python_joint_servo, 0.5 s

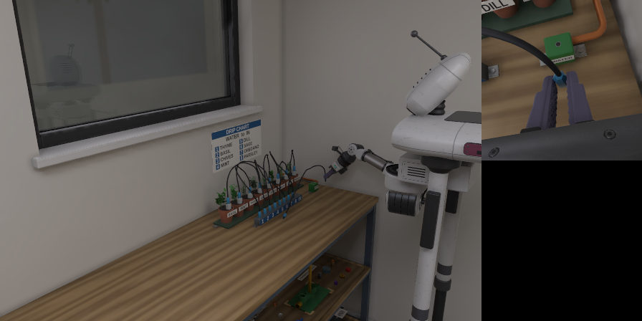R joints 83 78 -71 65 87 -62 -24, 783 -514 962, 68 -1 -73, -1 -100 0, 13. Torso joints 646. Base. Camera -130 1343 1660, 60 -75 -28, -78 -62 -3
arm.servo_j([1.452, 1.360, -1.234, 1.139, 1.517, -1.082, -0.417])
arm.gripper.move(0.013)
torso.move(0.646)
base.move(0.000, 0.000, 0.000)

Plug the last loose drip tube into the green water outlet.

arm.servo_j([1.232, 1.379, -1.178, 0.843, 1.526, -1.039, -0.527])
arm.gripper.move(0.000)
